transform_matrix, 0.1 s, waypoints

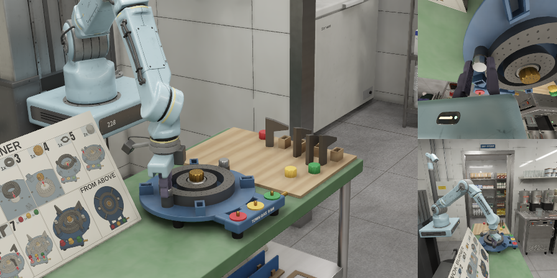R 569 -248 79, 0 0 -100, -48 88 0, 25. Base. Camera 1540 -1277 746, -59 72 -37, 78 62 -4
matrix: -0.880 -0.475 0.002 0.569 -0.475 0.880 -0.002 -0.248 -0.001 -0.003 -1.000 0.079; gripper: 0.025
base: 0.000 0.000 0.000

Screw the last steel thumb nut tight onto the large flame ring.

matrix: -0.880 -0.475 0.002 0.569 -0.475 0.880 -0.002 -0.247 0.000 -0.003 -1.000 0.078; gripper: 0.000
base: 0.000 -0.001 0.000
